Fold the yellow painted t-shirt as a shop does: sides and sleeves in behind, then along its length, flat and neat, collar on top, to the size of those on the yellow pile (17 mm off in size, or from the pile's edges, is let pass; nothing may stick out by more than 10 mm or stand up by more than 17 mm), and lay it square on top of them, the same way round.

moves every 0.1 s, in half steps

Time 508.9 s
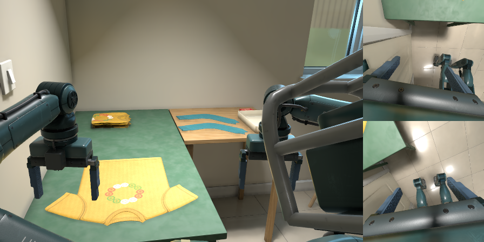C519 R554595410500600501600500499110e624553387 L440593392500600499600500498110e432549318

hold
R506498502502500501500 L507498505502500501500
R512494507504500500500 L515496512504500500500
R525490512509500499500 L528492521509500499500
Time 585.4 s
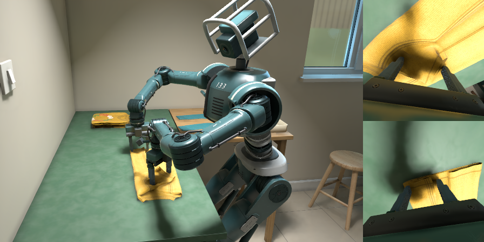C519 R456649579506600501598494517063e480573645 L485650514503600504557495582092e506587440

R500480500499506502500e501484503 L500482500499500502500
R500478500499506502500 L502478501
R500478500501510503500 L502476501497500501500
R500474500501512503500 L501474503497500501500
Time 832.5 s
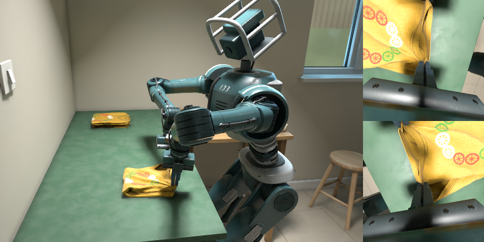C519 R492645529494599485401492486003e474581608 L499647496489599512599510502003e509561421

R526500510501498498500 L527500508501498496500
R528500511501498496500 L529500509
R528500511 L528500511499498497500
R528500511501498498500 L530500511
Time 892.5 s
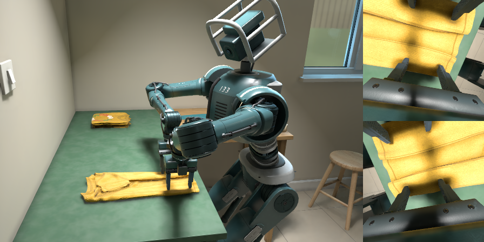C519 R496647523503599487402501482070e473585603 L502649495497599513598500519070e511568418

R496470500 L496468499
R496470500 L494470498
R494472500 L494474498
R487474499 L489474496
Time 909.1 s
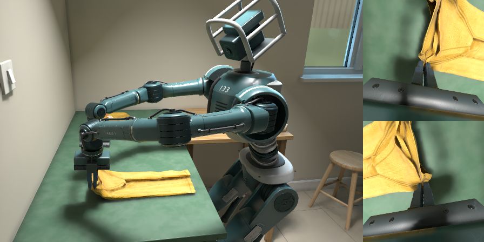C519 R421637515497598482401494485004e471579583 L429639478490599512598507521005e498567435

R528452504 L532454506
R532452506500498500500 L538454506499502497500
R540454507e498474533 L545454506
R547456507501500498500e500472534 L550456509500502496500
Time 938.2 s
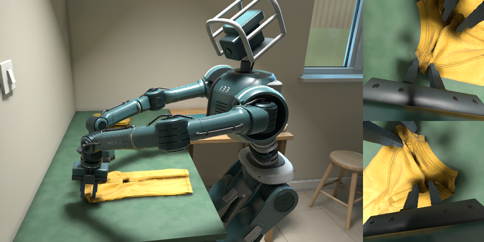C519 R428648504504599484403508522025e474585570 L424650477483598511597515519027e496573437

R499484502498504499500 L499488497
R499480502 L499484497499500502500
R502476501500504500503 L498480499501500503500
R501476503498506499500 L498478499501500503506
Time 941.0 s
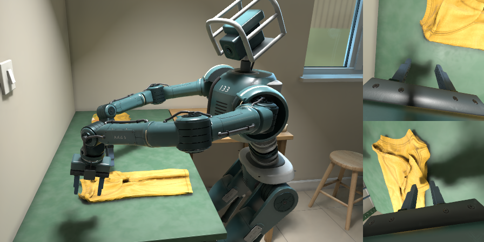C519 R434641522512591459459542581031e474588604 L431633456480597513597517520059e509565420

R506500517495520490500 L511498476e513492488
R505500515497516490500 L509500482501500498500
R505500510497512492500 L505500487
R502500507498508495500e502496511 L504500489
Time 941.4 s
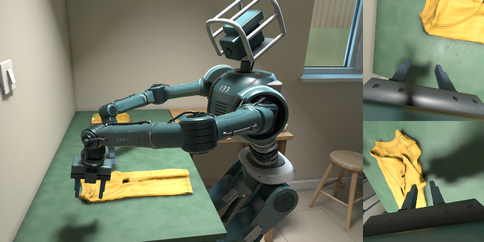C519 R435641525513589455473546584031e475589609 L433633452481597514597516520059e512565418

L502500494
R500500500
hold
hold
R501506498
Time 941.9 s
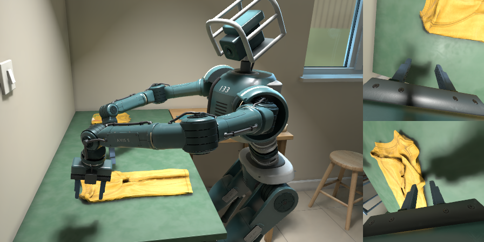C519 R435641525513588455475547585031e475589609 L433633451481597514597516520059e512565418

R501510498498502499500
R503516497494502498500
R503520497494502498500
R504520495494502498500
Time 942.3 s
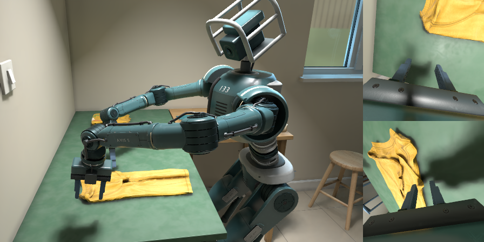C519 R436645525513587452477550583031e476591609 L433633451481597514597516520059e512565418

R503516493494500498500
R503514493496500499500
R504510491
R504506491498500499500
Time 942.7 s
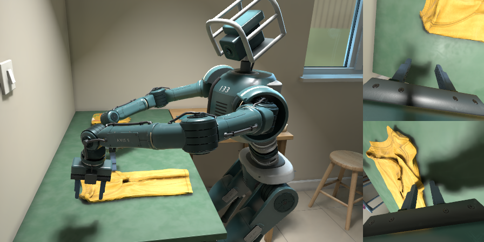C519 R437648523514585450477552582031e476593609 L433633451481597514597516520059e512565418

R504502491
R502500490
R502500488
R503500486
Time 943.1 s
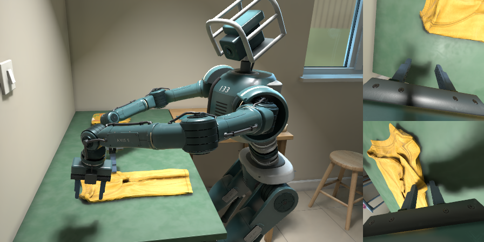C519 R437648520515585449477553582031e476594607 L433633451481597514597516520059e512565418

R503500486
R502500490
R503502493
R501500496
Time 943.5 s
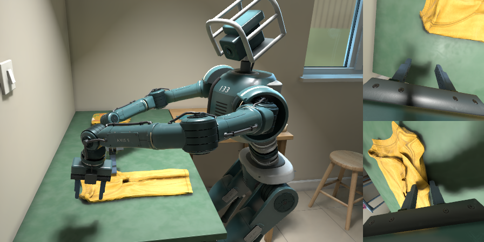C519 R438648518515585449477553582031e476594606 L433633451481597514597516520059e512565418

hold
hold
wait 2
R499502502500500500497
R499502502500500500495
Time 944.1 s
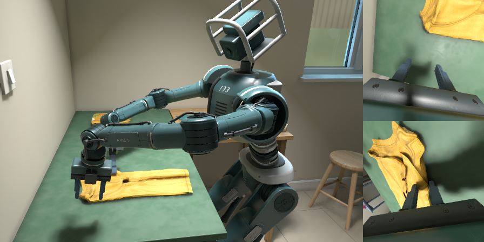C519 R438648518515585449477553582026e476594606 L433633451481597514597516520059e512565418

R499502502500500500496
R499502504500500500494
R499504504
R499504502500500500497
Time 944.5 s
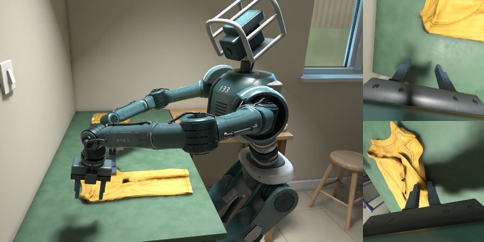C519 R437648519515585449477553582017e476594606 L433633451481597514597516520059e512565418

R499502502
R499502502500500500497
R501502503
R500502504500500500495
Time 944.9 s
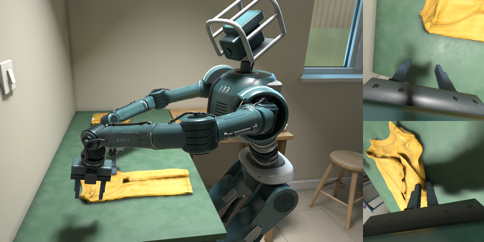C519 R437649520514585449477553582010e476595606 L433633451481597514597516520059e512565418

R498504506
R498504506500500500497
hold
R499504502500500500504
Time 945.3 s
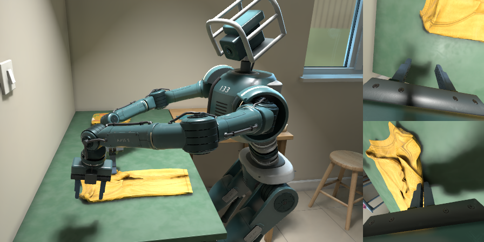C519 R437649520514585449477553582005e476595607 L433633451481597514597516520059e512565418

R499504502500500500497
R499502502502500501497
R500502500
hold
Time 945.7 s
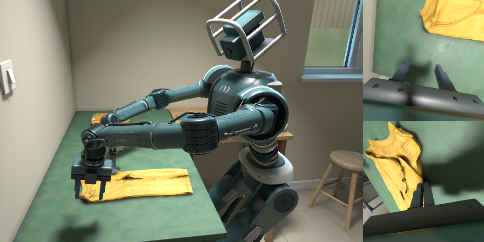C519 R437649520514585449477553582005e476595607 L433633451481597514597516520059e512565418

hold
R499504502501500498497
R499504502501500498504
hold
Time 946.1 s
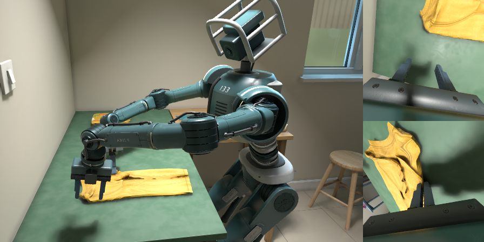C519 R437649521515585449477553582005e476595607 L433633451481597514597516520059e512565418

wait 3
R500498500504502501500
R499494497506502502500
R497490497508504501500
R497486497508504501500
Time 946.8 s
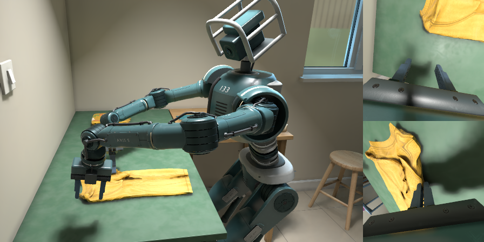C519 R437648520513587452478550584004e476594606 L433633451481597514597516520059e512565418

R495480496508504501500
R496480494508504501500
R498482495510504502500e492476488
R498482495510504502500e492474488
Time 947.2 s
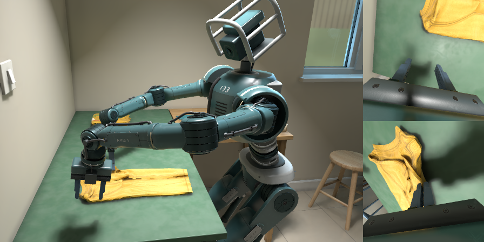C519 R436644519511590457481544588004e474590604 L433633451481597514597516520059e512565418

R498480495508504501500
R497482497508504501500
R497486497508504501500
R497490497
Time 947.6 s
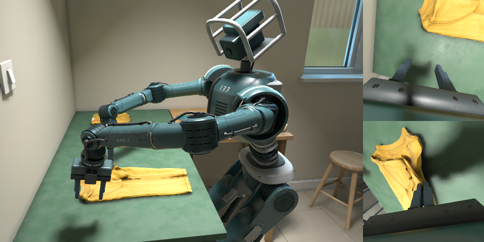C519 R435640518509592463483538591004e473586601 L433633451481597514597516520059e512565418

R499494497503502499500
hold
hold
hold
hold
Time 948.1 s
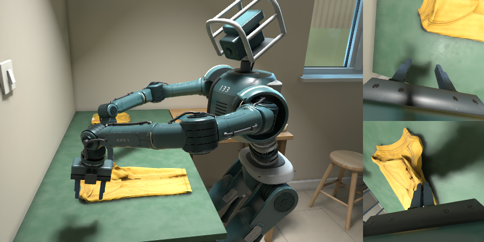C519 R435640518509593464484537591004e473585600 L433633451481597514597516520059e512565418

R499504502497498501500
R500508504496498500500
R502512505494498500500
R505516504492496499500
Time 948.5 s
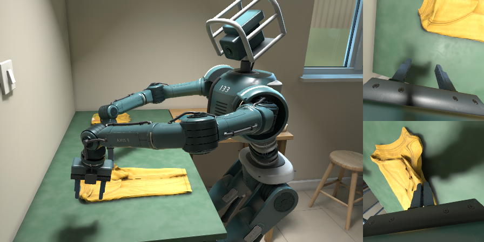C519 R436642519510591461482541590004e473587602 L433633451481597514597516520059e512565418

R504518506492496499500
R502516507492496499500
R504516506490496498500
R505516504490496498500
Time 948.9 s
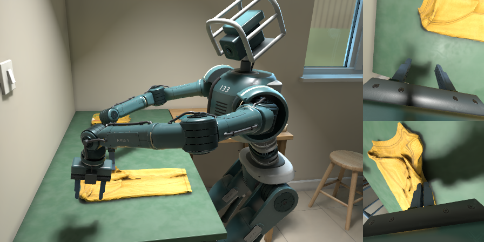C519 R436645520512588455480547586004e475590605 L433633451481597514597516520059e512565418

R504518506492496499500
R502518507492496499500
R502514505492496499500
R502510501494496500510
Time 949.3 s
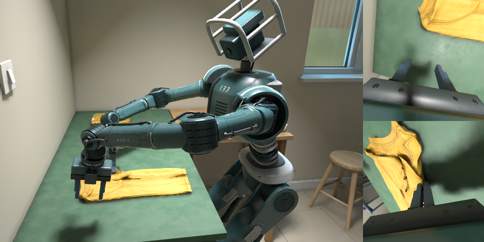C519 R437648521514585450478552582004e476594607 L433633451481597514597516520059e512565418

R503502497
R503498493500500500517
R502494490
R504494491
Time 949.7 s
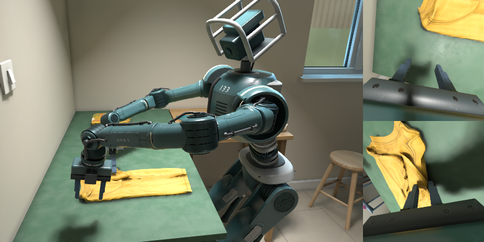C519 R437648520514585449477553582024e476594607 L433633451481597514597516520059e512565418

R501496496
R499500504
R497500507
R500500506
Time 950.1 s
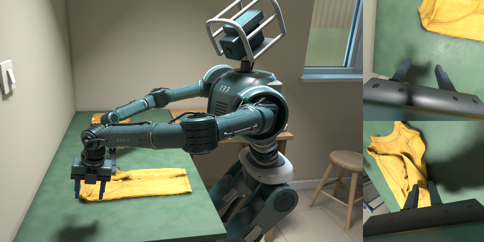C519 R437648520514585449477553582024e476594607 L433633451481597514597516520059e512565418

R500500504
hold
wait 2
R500498500498500499500
R501494498496500499500
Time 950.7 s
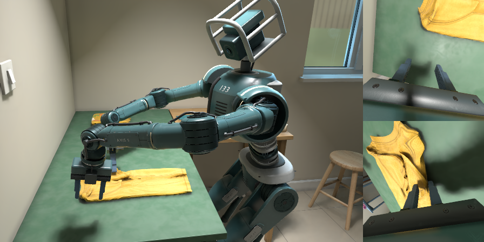C519 R437647521514585449477553582024e476594607 L433633451481597514597516520059e512565418

R499492497496500499500
R499494497
R500494496498500499500
R502494494496500499500
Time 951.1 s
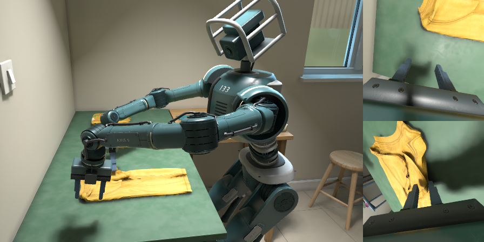C519 R437646520515584447478555581024e476594607 L433633451481597514597516520059e512565418

R501496496
hold
hold
R500502500500500500496
R499502502500500500493
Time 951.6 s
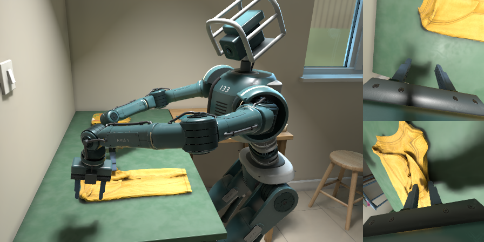C519 R437646520515583446478556580019e476594607 L433633451481597514597516520059e512565418

R499502502
R499502502500500500497
R499502502
R499502504500500500495
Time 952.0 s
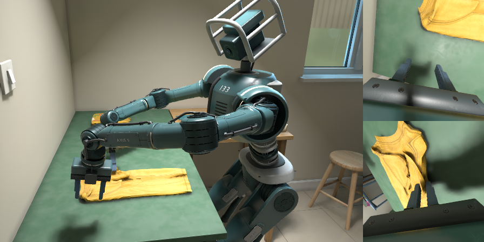C519 R437646520515583446478556580010e477595608 L433633451481597514597516520059e512565418

R498504506
R500504506500500500497
hold
R500500500500500500504
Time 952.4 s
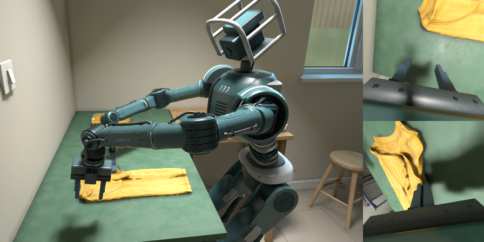C519 R437647521515583446478556580004e477595608 L433633451481597514597516520059e512565418

R500502500500500500497
R500502500500500500497
hold
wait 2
R499500502500500500504
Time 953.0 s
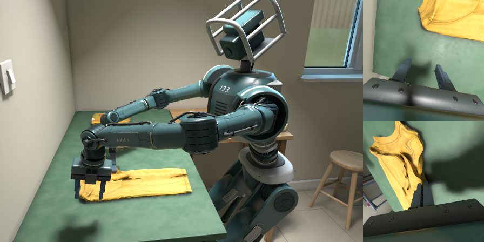C519 R437647521515583446478556580004e477595608 L433633451481597514597516520059e512565418

hold
R500500500
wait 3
R499496497504500501500
R497492497506502500500
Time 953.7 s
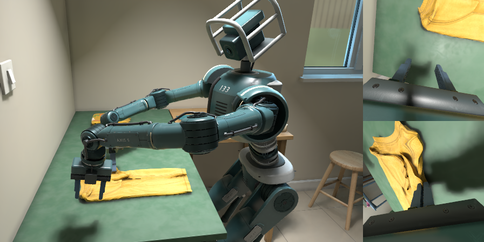C519 R437647521515583447478555580004e477595608 L433633451481597514597516520059e512565418

R496488494508504501500
R497486492511506500500
R497484490511506500500e489474485
R495484492511506500500
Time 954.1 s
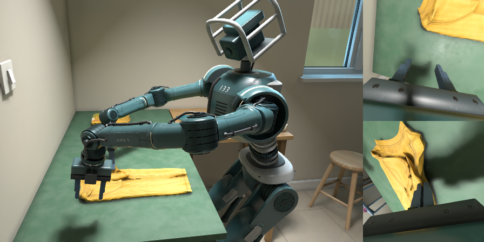C519 R436644519513587453481549585004e475591605 L433633451481597514597516520059e512565418

R494484493510506502500
R495486492512506502500
R495484490513506501500
R497484492511506500500
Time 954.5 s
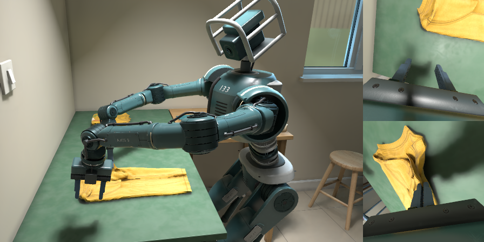C519 R435641518510591460485541590004e473586601 L433633451481597514597516520059e512565418

R496488494508504501500
R497492497506504500500
R499494497
R501498498502500501500
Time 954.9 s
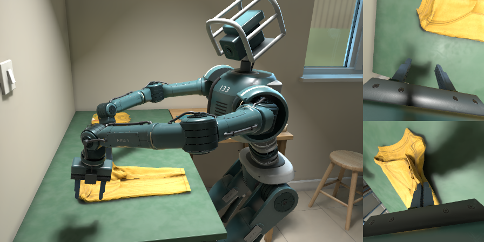C519 R435638517509593464487537592004e472584599 L433633451481597514597516520059e512565418

hold
hold
R499504502498500499500
R500510504497498501500
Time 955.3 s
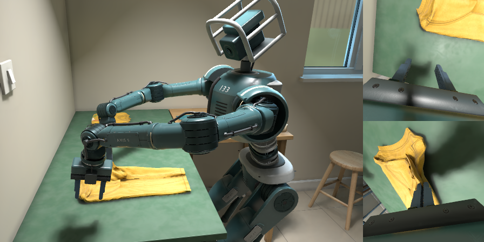C519 R435639517509593464487537592004e472584599 L433633451481597514597516520059e512565418

R503516508496496500500
R505518508494494500500
R505518510494494500500
R505520510496494500500
